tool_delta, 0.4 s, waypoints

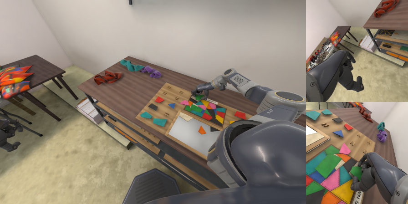R 329 553 508, -8 99 -15, -88 0 47, 22, tips 16 21 106, 17 71 108, 6 43 72, -10 41 64, -21 39 58. L -530 405 157, 0 100 0, 52 0 -86, 31, tips 15 -15 108, 16 -79 109, 6 -43 74, -10 -40 66, -21 -39 59. Base. Camera 1417, 0 76 65, 100 0 0

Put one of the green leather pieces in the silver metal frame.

R503500484500500500499t501501500i500499500m500500500r500500500l500500500 L500500500500500500501t500500501i500501500m500500500r500500500l501500500 B500500500
